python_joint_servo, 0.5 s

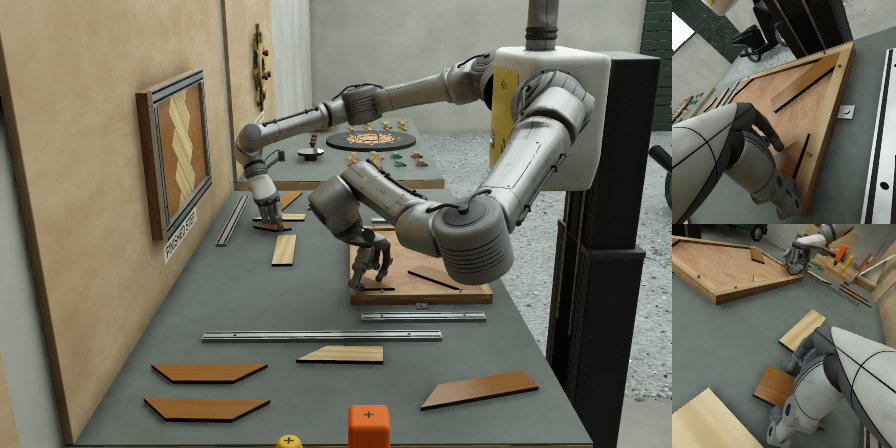R joints 65 44 -67 59 120 -84 -80, 657 -256 9, -20 -5 -98, -26 97 0, 33, tips 14 16 124, 16 85 126, 7 47 80, -11 44 71. L joints 38 60 -49 127 100 -75 -68, 420 183 29, 4 -5 -100, 65 76 -1, 26, tips 15 -20 123, 17 -77 124, 7 -48 68, -11 -47 61. Torso joints 746. Base. Camera 465 1402 579, 2 -95 -32, -100 -1 -2
right.servo_j([1.133, 0.760, -1.175, 1.023, 2.088, -1.461, -1.402])
right.gripper.move(0.033)
right.move_thumb(0.014, 0.016, 0.124)
right.move_index(0.016, 0.085, 0.126)
right.move_middle(0.007, 0.047, 0.080)
right.move_ring(-0.011, 0.044, 0.071)
left.servo_j([0.659, 1.050, -0.862, 2.218, 1.745, -1.313, -1.192])
left.gripper.move(0.026)
left.move_thumb(0.015, -0.020, 0.123)
left.move_index(0.017, -0.077, 0.124)
left.move_middle(0.007, -0.048, 0.068)
left.move_ring(-0.011, -0.047, 0.061)
torso.move(0.746)
base.move(0.000, 0.000, 0.000)

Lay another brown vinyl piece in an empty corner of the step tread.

right.move_middle(0.007, 0.047, 0.079)
left.servo_j([0.659, 1.052, -0.860, 2.212, 1.748, -1.315, -1.198])
left.gripper.move(0.011)
left.move_thumb(0.016, -0.033, 0.120)
left.move_index(0.019, -0.065, 0.120)
